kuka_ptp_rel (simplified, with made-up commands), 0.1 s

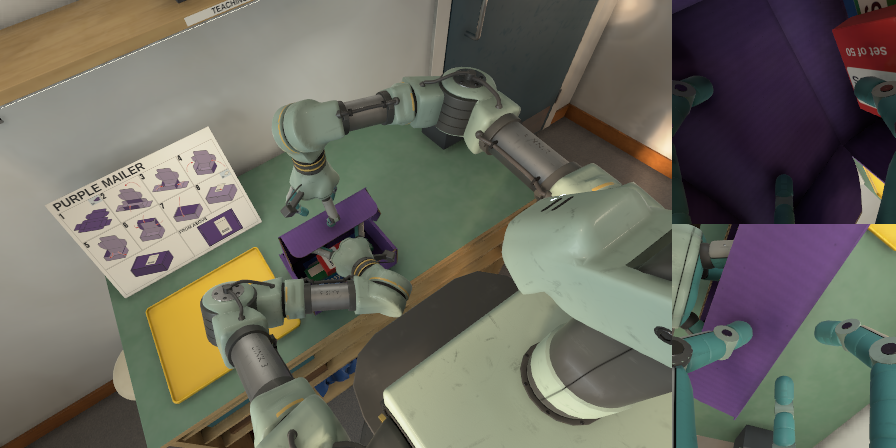R joints 92 11 -83 88 129 -119 119, 509 8 1048, 5 0 -100, 100 -2 5, 57, tips 0 -37 146, 32 18 146, -32 18 146. L joints 69 11 -111 123 53 -146 167, 499 4 953, 94 -1 -35, -35 0 -94, 122, tips 0 69 147, 60 -34 147, -61 -35 147. Torso joints 408. Base. Camera 51 164 1670, 54 -21 -82, -53 -84 -13

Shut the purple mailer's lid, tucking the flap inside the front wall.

R: PTP_REL {A1 -0.08, A2 0.00, A3 0.00, A4 0.02, A5 -0.09, A6 0.03, A7 -0.01}
R: GRIP(73.5)
R: SET_thumb({thumb_x 0.0, thumb_y -1.9, thumb_z -0.9})
L: PTP_REL {A1 -0.48, A2 -0.11, A3 1.04, A4 0.26, A5 1.40, A6 -0.41, A7 -0.25}
L: GRIP(105.1)
L: SET_thumb({thumb_x 0.0, thumb_y -2.1, thumb_z -0.4})
L: SET_index({index_x -2.7, index_y 1.7, index_z 0.0})
L: SET_middle({middle_x 2.4, middle_y 1.4, middle_z -0.1})
